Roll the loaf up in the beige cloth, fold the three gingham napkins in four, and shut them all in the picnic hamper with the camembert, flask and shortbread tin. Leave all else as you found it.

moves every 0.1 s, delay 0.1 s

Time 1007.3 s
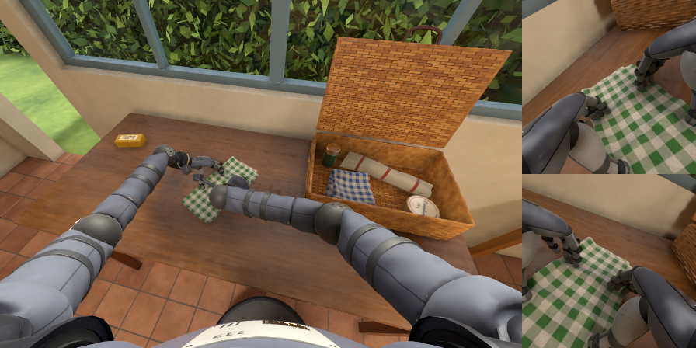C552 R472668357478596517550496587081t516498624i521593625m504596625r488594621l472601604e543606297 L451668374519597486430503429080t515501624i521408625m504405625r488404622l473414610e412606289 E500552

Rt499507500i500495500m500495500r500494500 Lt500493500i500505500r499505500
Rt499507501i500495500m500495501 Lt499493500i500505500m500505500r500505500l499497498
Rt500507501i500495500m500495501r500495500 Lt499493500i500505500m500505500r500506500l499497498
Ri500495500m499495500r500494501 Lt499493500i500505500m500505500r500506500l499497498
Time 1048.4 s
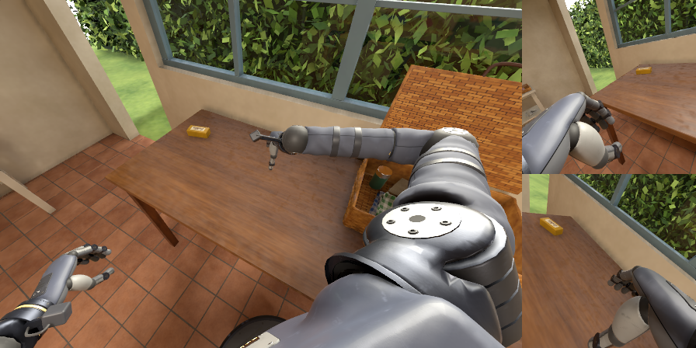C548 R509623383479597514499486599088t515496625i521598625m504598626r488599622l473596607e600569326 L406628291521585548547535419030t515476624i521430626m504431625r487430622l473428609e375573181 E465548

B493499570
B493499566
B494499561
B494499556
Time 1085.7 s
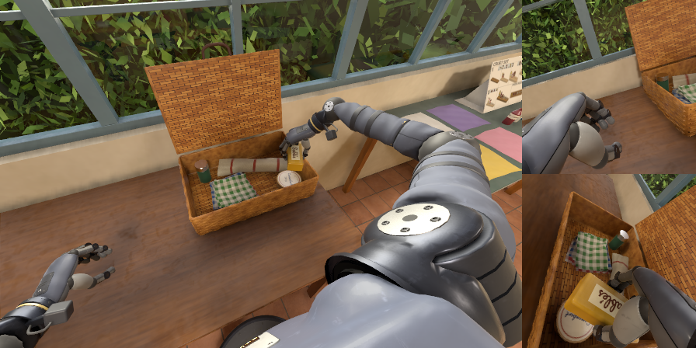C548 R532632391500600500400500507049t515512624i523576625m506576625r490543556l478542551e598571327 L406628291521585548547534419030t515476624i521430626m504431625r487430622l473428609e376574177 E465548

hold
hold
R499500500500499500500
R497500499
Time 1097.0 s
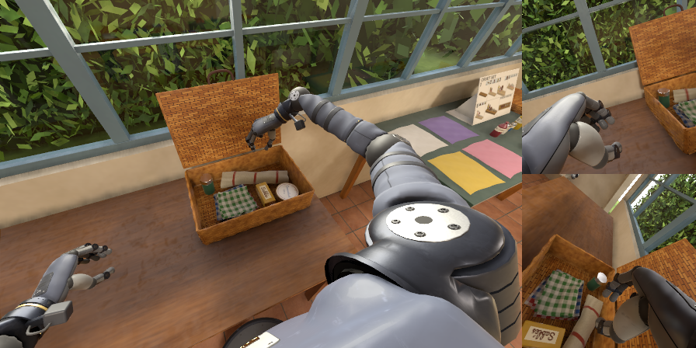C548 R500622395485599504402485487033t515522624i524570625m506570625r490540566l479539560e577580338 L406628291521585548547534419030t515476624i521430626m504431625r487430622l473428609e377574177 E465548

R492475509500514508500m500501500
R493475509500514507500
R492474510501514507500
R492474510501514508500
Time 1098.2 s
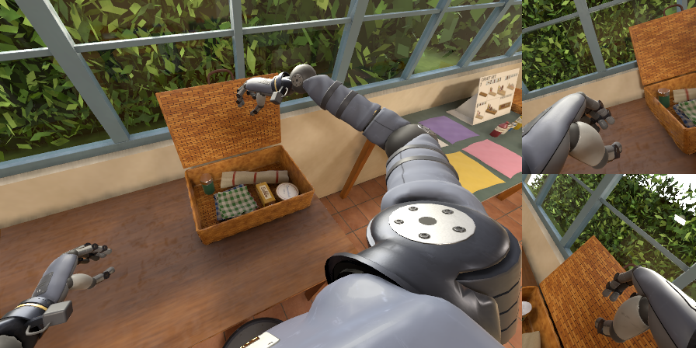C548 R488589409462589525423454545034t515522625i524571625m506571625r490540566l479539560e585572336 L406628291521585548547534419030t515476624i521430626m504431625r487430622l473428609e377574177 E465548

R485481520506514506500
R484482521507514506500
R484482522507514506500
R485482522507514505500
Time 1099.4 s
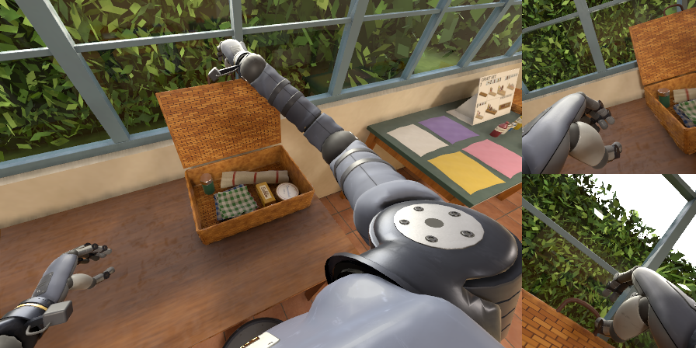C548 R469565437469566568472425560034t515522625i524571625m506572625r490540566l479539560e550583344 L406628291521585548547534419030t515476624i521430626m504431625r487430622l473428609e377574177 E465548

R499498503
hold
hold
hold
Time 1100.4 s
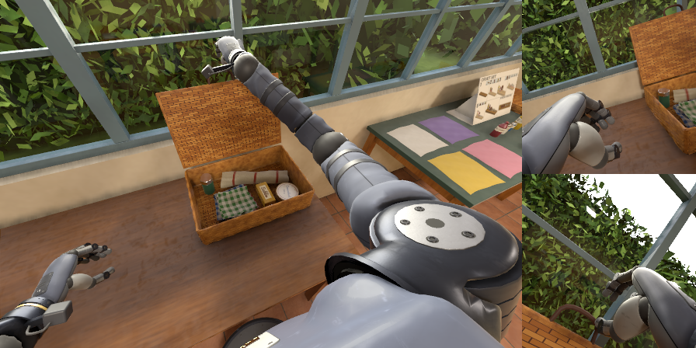C548 R468564439471564571476423559034t515522625i524571625m506572625r490540566l479539560e546583344 L406628291521585548547534419030t515476624i521430626m504431625r487430622l473428609e377574177 E465548

hold
R498503503501500500500t500503499m500499500
R496506507t500510498i500497500m500496499r500500499l500500499
R494509512502500501500t500503500i500500501m500499500r500501500l501500500
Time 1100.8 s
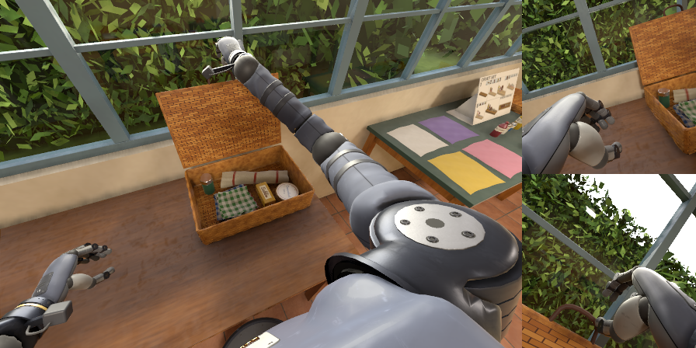C548 R468564440471564571476423559034t515523624i524571625m506571625r490540566l479539560e545583344 L406628291521585548547534419030t515476624i521430626m504431625r487430622l473428609e377574177 E465548

R492511516503500501500t500509498i500496499m500496499r500501499l500500499
R491513517503500501500t500497501i500499500m500499501r500500501l500500501
R491512517502500501500i500499500
R492512516502500501500
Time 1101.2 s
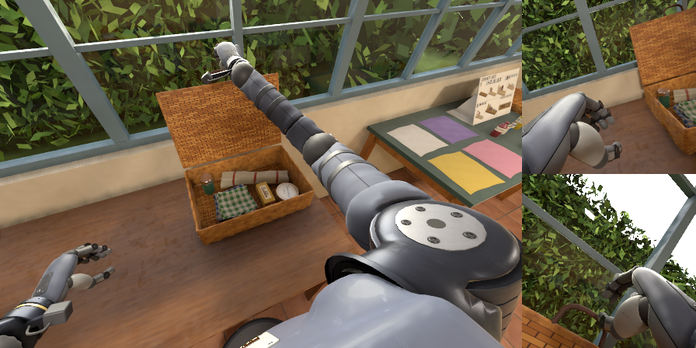C548 R464569447470561573477421556024t515529624i524568625m506568625r490540566l479539559e539584343 L406628291521585548547534419030t515476624i521430626m504431625r487430622l473428609e377574177 E465548

R493511515502500501500
R495509512502500501500
R496507509
R497506507
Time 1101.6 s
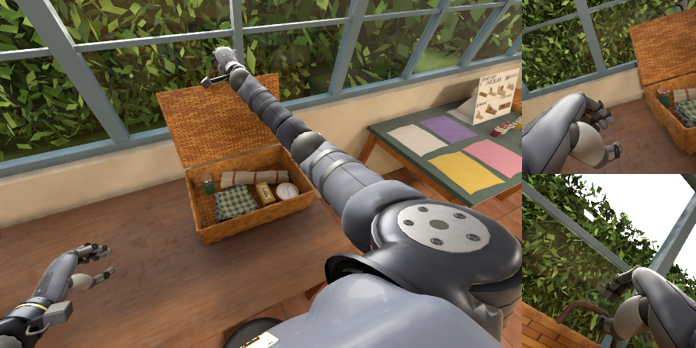C548 R461573453469559575477419554028t515526624i524569625m506568626r490540566l479539560e532582343 L406628291521585548547534419030t515476624i521430626m504431625r487430622l473428609e377574177 E465548

R497506507
R498506508
R497505507
R498504506
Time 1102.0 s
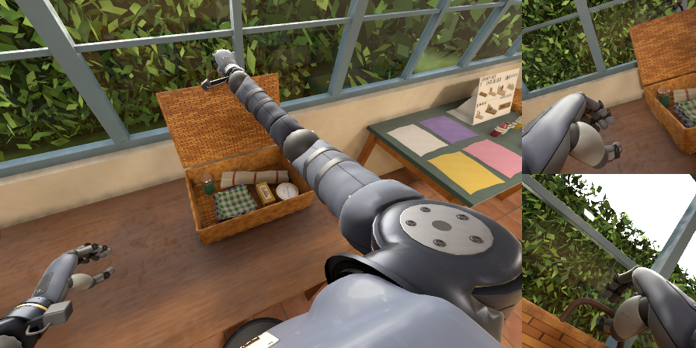C548 R460576456469558575478419554028t515525625i524569625m506568626r490540566l479539560e527580343 L406628291521585548547534419030t515476624i521430626m504431625r487430622l473428609e377574177 E465548

R498504504
hold
hold
hold
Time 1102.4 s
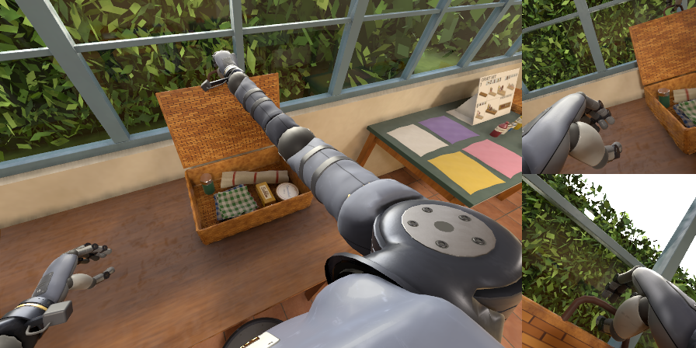C548 R459578458469558575478419554028t515525625i524569625m506568626r490540566l479539560e523578342 L406628291521585548547534419030t515476624i521430626m504431625r487430622l473428609e377574177 E465548

R500500500
hold
Rt500505500i500496500m500495500
Rt500506500i500495500m500494500
R500500500i500495500m500494500
Rt500505500i500495500m500494500
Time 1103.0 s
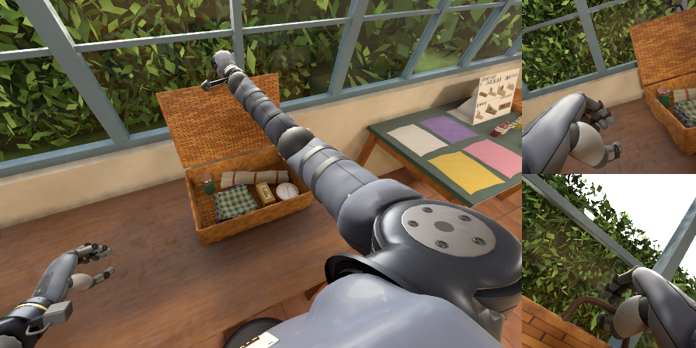C548 R459578458469558575478419554021t515529625i524565625m506564626r490540566l479539560e523578342 L406628291521585548547534419030t515476624i521430626m504431625r487430622l473428609e377574177 E465548

Rt500505500i500495500m500494500
Rt500505500i500495500m500494500
Rt499500500i500495500m500494500
Rt500499500i500495500m500494500
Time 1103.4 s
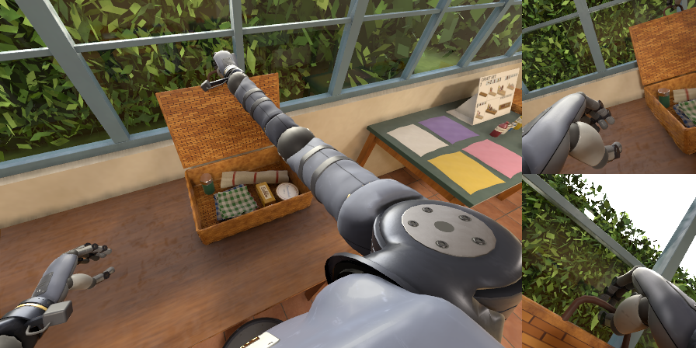C548 R459578458469558575478419554011t515533625i524560625m506558626r490540566l479539560e523578342 L406628291521585548547534419030t515476624i521430626m504431625r487430622l473428609e377574177 E465548

Ri500495500
Ri500494500
Rt500506498i500499499m500498498l500500499
Rt501511497i499498498m500496497r500500498l500500498
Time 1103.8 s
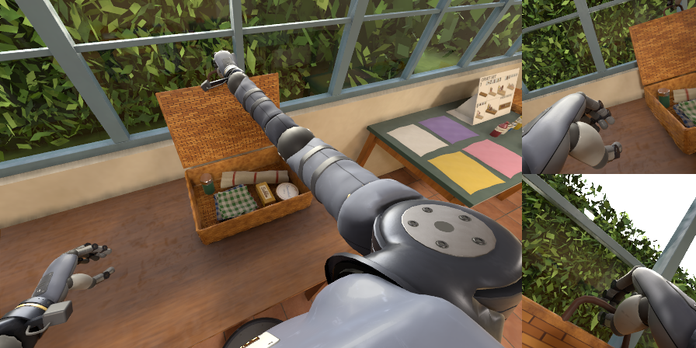C548 R459578458469558575478419554005t515532625i524553626m506551626r490540566l479539560e523578342 L406628291521585548547534419030t515476624i521430626m504431625r487430622l473428609e377574177 E465548

Rt501515496i499497498m499495497r500500497l501500497
Rt501514496m499495498r500500497
Rt501513496i499497499r500500497l501501497
Rr500500497
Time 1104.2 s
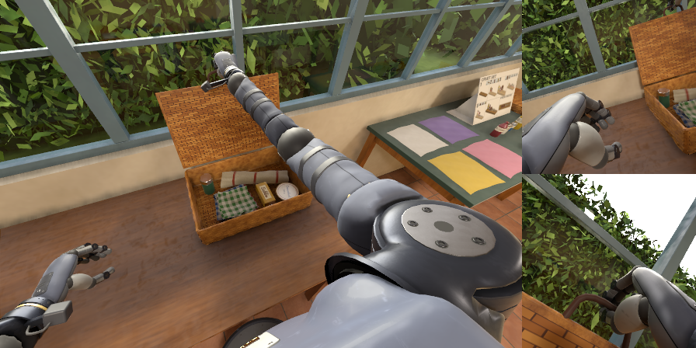C548 R459579458469559575478419554000t515538623i523550624m506547623r490540563l479539557e523579342 L406628291521585548547534419030t515476624i521430626m504431625r487430622l473428609e377574177 E465548

Ri499498499r500500497l500500498
Rr500500497l500500498
R501497498l500500498
R502497496499500500500r500501497l500501498
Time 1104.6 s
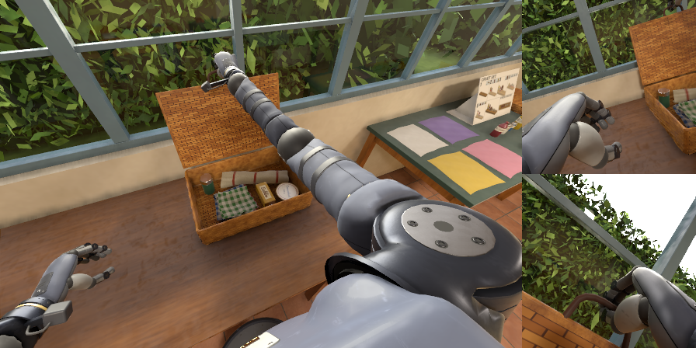C548 R459579458469559575478419554000t515538623i522549623m505546623r490540560l479540554e523579342 L406628291521585548547534419030t515476624i521430626m504431625r487430622l473428609e377574177 E465548

R502496494t501512496l500501498
R503496492m500497499
R504495490r499501499l500501499
R504495489499500499500i500498499l500501499
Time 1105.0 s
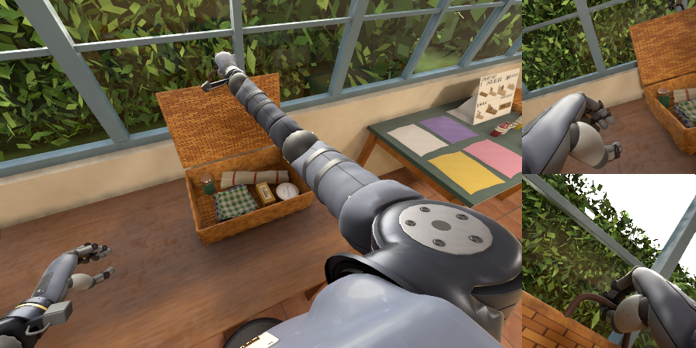C548 R460578456469559575478419555000t515539623i522549624m506546623r491541557l479541552e527581342 L406628291521585548547534419030t515476624i521430626m504431625r487430622l473428609e377574177 E465548

R505494487r499501499e520504501
R506494484r500501499
R507494482498499500500r500502499
R508494480
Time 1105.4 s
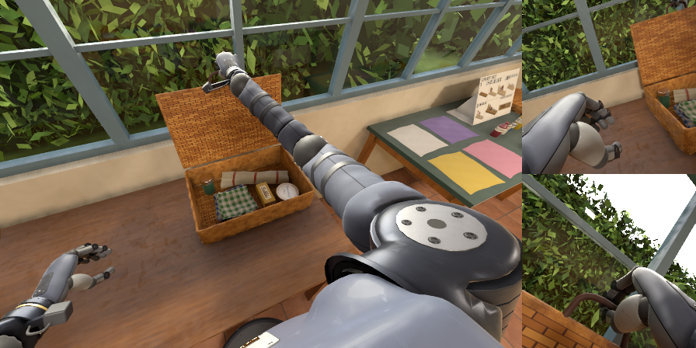C548 R462577451470560574477420555000t516539623i523549623m506546623r490542556l478542551e534585342 L406628291521585548547534419030t515476624i521430626m504431625r487430622l473428609e377574177 E465548

R508494479498500499500
R508495478
R508495478498500499500
R509495477
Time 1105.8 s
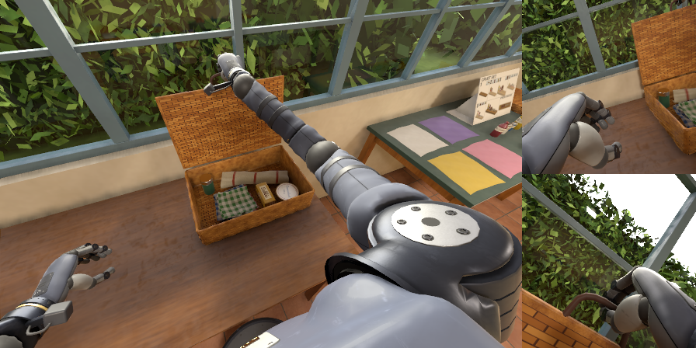C548 R466576442470562573476422557000t515539623i523549623m506546623r490543556l478542551e543589341 L406628291521585548547534419030t515476624i521430626m504431625r487430622l473428609e377574177 E465548

R509496476498500499500
R509497476
R509497476498500500500
R509498476498500500500t501512496
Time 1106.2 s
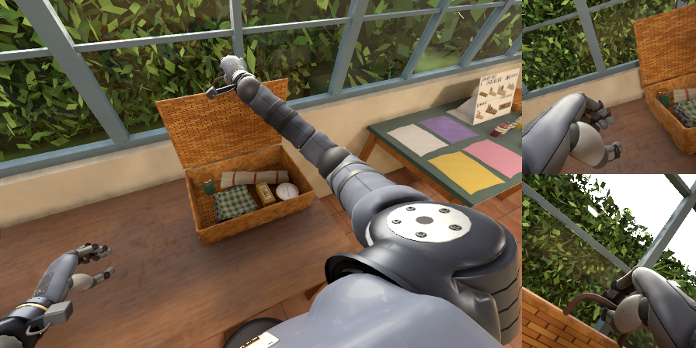C548 R470576433471564571475423559000t515539623i523549623m506546623r490543556l478542551e551592339 L406628291521585548547534419030t515476624i521430626m504431625r487430622l473428609e377574177 E465548

R509499476
R509500476499500499500e519501496
R510501476498500499500i499497499e519500496
R509502476498500499500m500497498
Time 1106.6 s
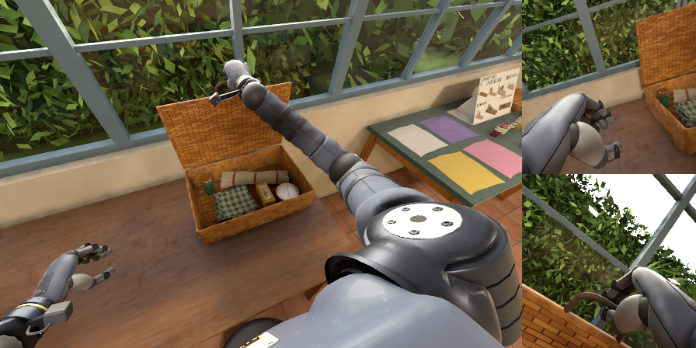C548 R474576423471565570475424560000t515539624i523549623m506546624r490543556l478542551e559594336 L406628291521585548547534419030t515476624i521430626m504431625r487430622l473428609e377574177 E465548

R509503477
R509503477499500499500
R509504478498500499500
R508504479t501512496
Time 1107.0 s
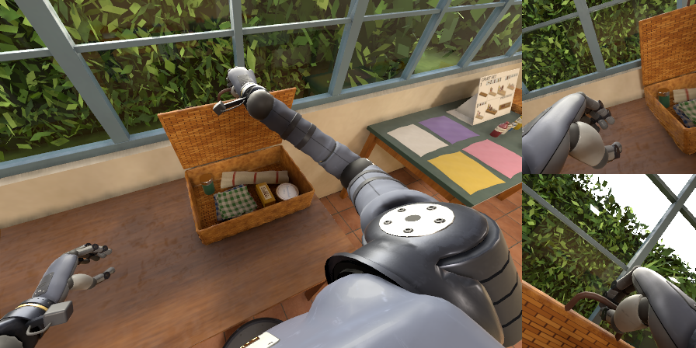C548 R478578413472567569474425561000t516539624i522549624m506546623r490543556l478542551e565596333 L406628291521585548547534419030t515476624i521430626m504431625r487430622l473428609e377574177 E465548

R507505480
R507504482499500500500
R506503486
R504503489499500499500
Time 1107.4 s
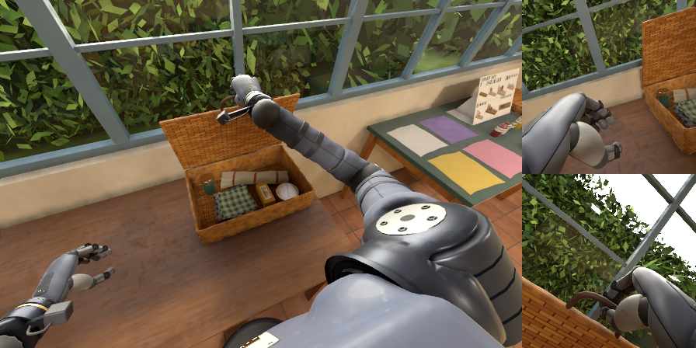C548 R481580405472568568474426563000t516540624i522550624m506546623r490543556l478542551e571598330 L406628291521585548547534419030t515476624i521430626m504431625r487430622l473428609e377574177 E465548

R502501493
hold
hold
hold
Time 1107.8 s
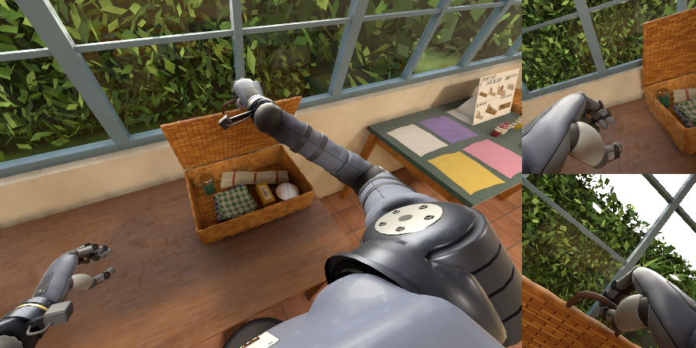C548 R482582403472569567474427563000t516540624i523550624m506546623r490543556l478542551e572598329 L406628291521585548547534419030t515476624i521430626m504431625r487430622l473428609e377574177 E465548

hold
hold
R500498497
hold
R500497498
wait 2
